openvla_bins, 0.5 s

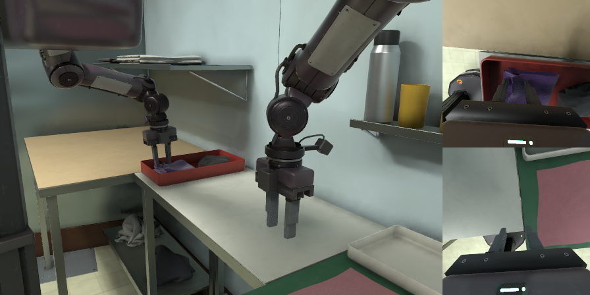R 111 146 650, -1 97 23, 48 21 -85, 42. L -210 52 1246, 6 96 26, 85 -18 50, 34. Base. Camera 388, 0 -97 -24

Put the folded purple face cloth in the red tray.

128 128 128 128 128 128 97 128 125 127 128 128 128 47 128 128 128
